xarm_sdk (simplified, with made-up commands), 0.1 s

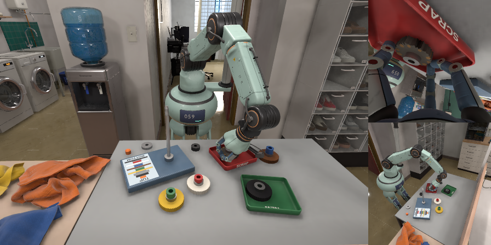R 440 101 24, -45 -28 -85, 52 -86 1, 48, tips 0 -80 145, 5 7 144, -5 6 144. Base. Camera 1043 -61 480, -89 1 -46, 1 100 0
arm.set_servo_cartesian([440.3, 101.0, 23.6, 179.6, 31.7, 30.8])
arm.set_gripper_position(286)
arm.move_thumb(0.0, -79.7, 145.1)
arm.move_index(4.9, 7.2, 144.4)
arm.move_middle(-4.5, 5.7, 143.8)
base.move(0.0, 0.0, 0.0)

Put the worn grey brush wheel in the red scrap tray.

arm.set_servo_cartesian([440.2, 101.0, 23.7, 179.7, 31.6, 30.9])
arm.set_gripper_position(198)
arm.move_thumb(0.0, -69.7, 147.9)
arm.move_index(3.4, 4.0, 141.1)
arm.move_middle(-3.4, 0.9, 140.1)
base.move(-0.1, -0.1, 0.0)
